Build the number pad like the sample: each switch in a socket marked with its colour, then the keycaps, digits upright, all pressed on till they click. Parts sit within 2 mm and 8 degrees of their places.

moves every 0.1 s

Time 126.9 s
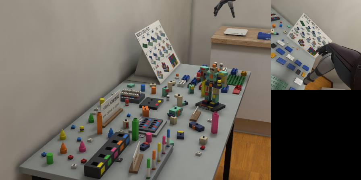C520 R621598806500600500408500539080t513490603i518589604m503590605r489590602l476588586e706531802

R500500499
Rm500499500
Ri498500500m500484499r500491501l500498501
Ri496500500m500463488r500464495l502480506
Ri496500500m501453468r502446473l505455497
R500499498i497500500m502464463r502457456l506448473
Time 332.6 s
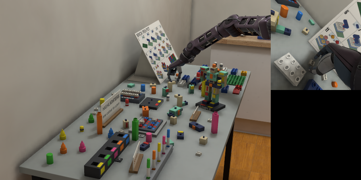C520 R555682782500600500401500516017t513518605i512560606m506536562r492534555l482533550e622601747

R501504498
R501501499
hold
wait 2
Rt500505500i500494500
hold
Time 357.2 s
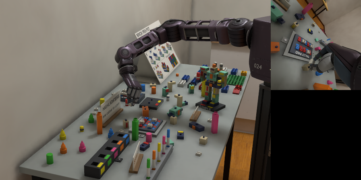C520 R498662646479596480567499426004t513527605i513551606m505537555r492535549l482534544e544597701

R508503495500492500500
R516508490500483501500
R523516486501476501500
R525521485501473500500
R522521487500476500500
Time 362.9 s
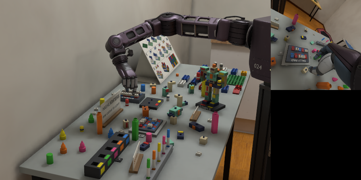C520 R496647645500600500557500418017t513519605i513560605m505537562r492534555l482533550e537588691

R492489503501503500500
R498496500
R501499499500500500500
hold
B501501499
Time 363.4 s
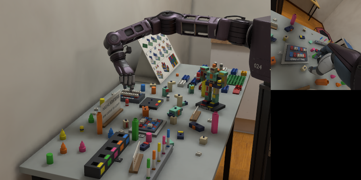C520 R494645645501600500556500417017t513519605i513560605m505537562r492534555l482533550e537587690

B507505490
B518513473
R501500498 B530521456
B538526444
B541528440
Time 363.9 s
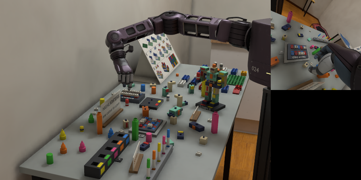C520 R492645651500600500544500410017t513519605i513560605m505537562r492534555l482533550e540586689

B538526444
B530521455
B519513471
hold
hold
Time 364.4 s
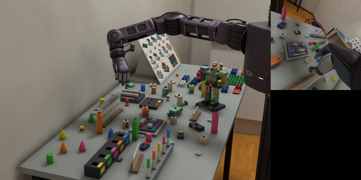C520 R491646655501600500533500406017t513519605i513560605m505537562r492534555l482533550e543587688

hold
hold
hold
hold
hold
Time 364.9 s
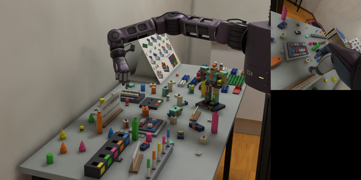C520 R491645655500600500533500406017t513519605i513560605m505537562r492534555l482533550e543587688

hold
R501500499
R501505499e500506500
R501513499e499513499
R501521500e500520500
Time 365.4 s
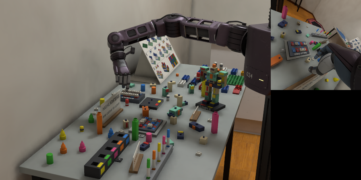C520 R491650655501600500533500406017t513519605i513560605m505537562r492534555l482533550e543589688

R501523499e499522499
R501522500e500522500
R501521499e499521499
R501519499e500520500
R501517499e499518499
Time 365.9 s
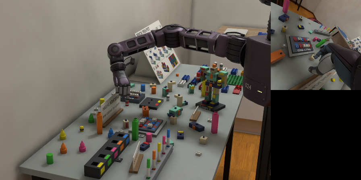C520 R491661655501600500533500406017t513519605i513560605m505537562r492534555l482533550e543600687

R501517500e500518500
R501516499e500519500
R501513500e501519501
hold
hold
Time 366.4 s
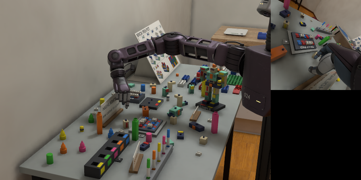C520 R491668656501600500533500406017t513519605i513560605m505537562r492534555l482533550e543609688

hold
hold
R501500499
R500498500500502500500
R495490504500510500500
R489481509500520500500
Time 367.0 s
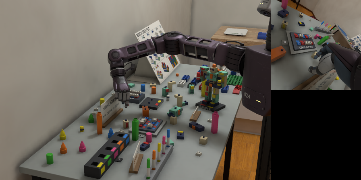C520 R490667656501600500531500405017t513519605i513560605m505537562r492534555l482533550e544608688

R483474514501528500500
R480472517501533501500
R479479517500535501500
R479489517500536501500
R478496517500536500500
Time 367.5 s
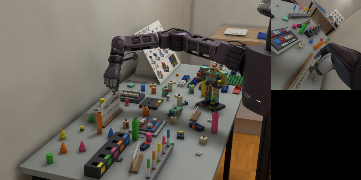C520 R479655665500600500470500405017t513519605i513560605m505537562r492534555l482533550e549606694

R478501517500535500500e506498504
R479508517500535501500e504499504
R479514516500535501500
R479522517500536500500
R479529516501535500500
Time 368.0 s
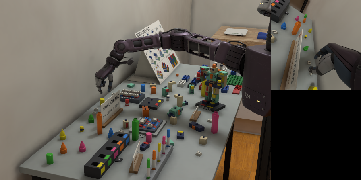C520 R469659673500600499422500437017t513519605i513560605m505537562r492534555l482533550e550607695

R479533516501535501500e490509492
R480533516501534501500
R484528513500528501500
R489519508500519501500
R495510504501510500500
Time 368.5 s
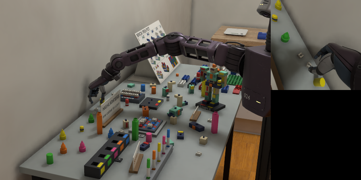C520 R458674681500600499401500489017t513519605i513560605m505537562r492534555l482533550e545610689

R499503501501504500500
hold
hold
hold
R501501499
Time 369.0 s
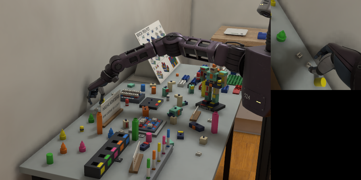C520 R457676682500600500400500495017t513519605i513560605m505537562r492534555l482533550e544610688

R502510499500499500500
R502519500500498499500
R502517500
R502510499500499500500
R502504499
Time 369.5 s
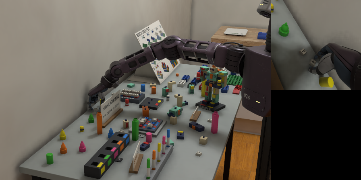C520 R458683682500600500400500493017t513519605i513560605m505537562r492534555l482533550e542613687

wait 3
Ri499499500
Rt500505500i499496500
hold
R501500499t500505500i500495500
Rt500505500i501494500
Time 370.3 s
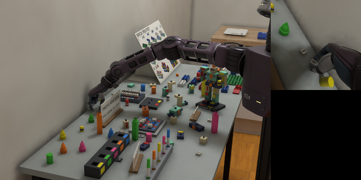C520 R458683682500600500400500493011t513523605i512558605m505537562r492534555l482533550e542614687

Rt500504500i501494500
Rt500505500i501494500
Rt500505500i501493500
Rt500501499i500497499
Rt500506498i501491497m500500499r500500499l501500499
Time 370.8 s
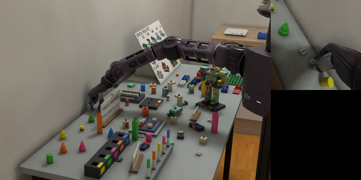C520 R458683682500600500400500493005t513527605i513553606m505537562r492534555l482533550e542614687

Rt501512496i502487495m500500497r500500497l501500498
Rt502516495i503485495
Rm500500497l501500498
R501498499m500500497r500500498l501500498
R501495499i502485495r500500498
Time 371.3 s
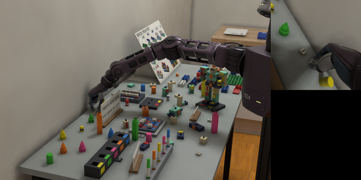C520 R458683682500600500400500493003t513528604i514552605m505537558r492534552l483533548e542614687

R504487496500498500500m500500497r500500498l500500498e507498507
R509476493500496500500e512495515
R514466490500494500500m500500497r499500498l500500498
R518458486500492500500
R518459485500492500500m500500498r500500498l500501498
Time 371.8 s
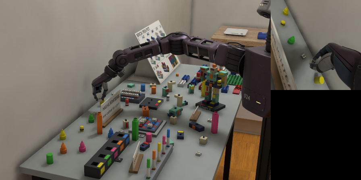C520 R463667678500600500401500483003t513528604i514552606m505537554r492534549l482533545e549610694

R516467487500493500500
R511480492500495500500
R506491496t503515495m500501499r500501499l500501499
R502498498
hold
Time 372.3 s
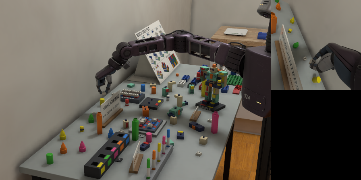C520 R467660675500600500403500477004t513528605i514552606m505538553r492535548l482534543e554609698

hold
R501498499i501486495r499501499l500501500
R501494499e499494499
R500488499e499488500
R500482499e499482499
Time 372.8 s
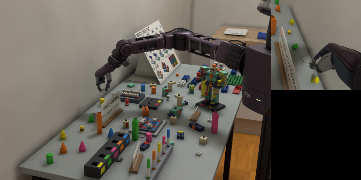C520 R467657675500600500403500477004t514528605i513552605m505538553r491536547l482535543e554607698

R501478500e500479500
R501473499e500478500
R501475499e500479500
R501478499e500480500
R501479499e500480500
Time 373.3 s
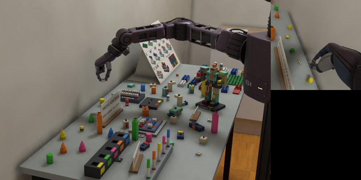C520 R467645675500600500403500477004t514528605i513552605m505538553r491536547l482535543e554596698

R501479499e500480500
R501479499e500480500
R501479499e500480500
R501480499e500479500
R501478499e500477500
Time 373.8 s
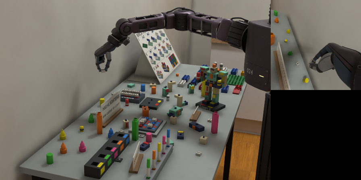C520 R467634675500600500403500477004t514528605i513552605m505538553r491536547l482535543e554585698

R501477499e500477500
R501476499e500477500
R501476499e500477500
R501476499e500477500
R501477499e499477500
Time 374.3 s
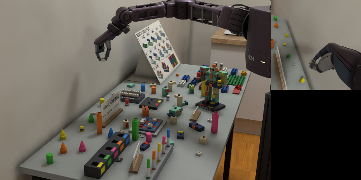C520 R467622675500600500403500477004t514528605i513552605m505538553r491536547l482535543e554572698

R501478499e499477499
R501481499t500515494r500501500e499478499
R501487499e499483499
R501493499e499491500
hold
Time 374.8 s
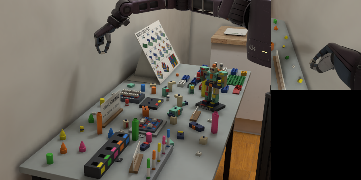C520 R467614675500600500403500477004t513528604i513552605m505538553r491536547l482535543e554563698

hold
hold
hold
R508512494500497500500
R515526489500493500500
R520538485500491500500
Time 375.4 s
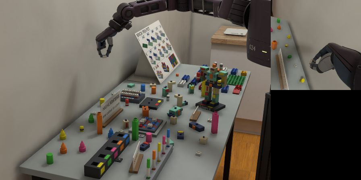C520 R470620673500600500404500473004t513528604i513552606m505538553r491536547l482535543e555564699

R523545482500490500500
R524549481500489500500
R524549481499489500500
R523549482499489500500t502514495
R522550482500490500500
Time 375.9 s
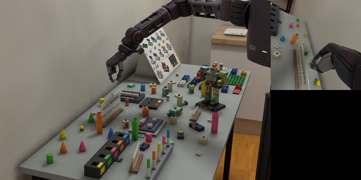C520 R481645664500600500411500455004t513528604i513552605m505538553r491536547l482535543e555569699

R522550483500490500500
R522550482500490500500e490520489
R521551483500491500500e490524487
R519549485500491500500e493529487
R516541487500493500500e498530490
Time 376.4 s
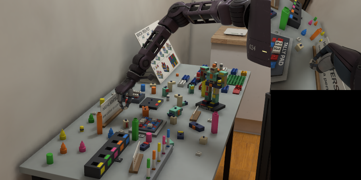C520 R491670657500600500419500441004t513528604i513552605m505538553r491536547l482535543e549580692

R512530491500495500500
R508515495
hold
hold
hold
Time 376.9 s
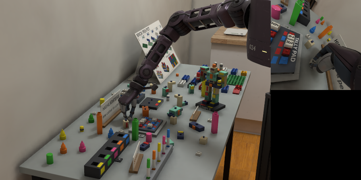C520 R495681654501600500423500436004t513528604i513552605m505538553r491536547l482535543e550587691

hold
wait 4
R501500499
R501501499
R502503498
R502504498
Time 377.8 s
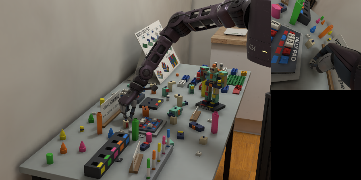C520 R495682654501600500423500436004t513528604i513552605m505538553r491536547l482535543e550588691

hold
hold
hold
Rt501507498i501493498
Rt500499500i500499500
Rt500498500i500502500
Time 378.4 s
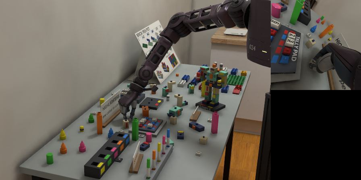C520 R495682654501600500423500436005t513527604i513552606m505538553r491536547l482535543e551589690

Rt500496500i500504500
Rt500493500i500508500m500500502r500500501l500500501
Rt500493500m500499506r500498505l500498504
Ri500504500m500498506r500499503l500499503
Rt500498500m500499506r500498505l501498504
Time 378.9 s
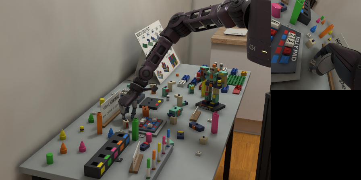C520 R495682654501600500423500436016t513519604i513560606m505536558r491535551l481534546e551589690

Ri500499499m500500504r500499504l501499503
Rr500499504
Rm500500502r500500502
Rr500500501l500500501
Re506505503
hold
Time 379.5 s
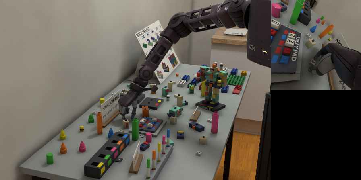C520 R495682653501600500423500436016t513519604i513559605m505536562r492534555l482533550e551590691

Re508508504
hold
R501493499e507502505
R500486499
R503485495500503500500
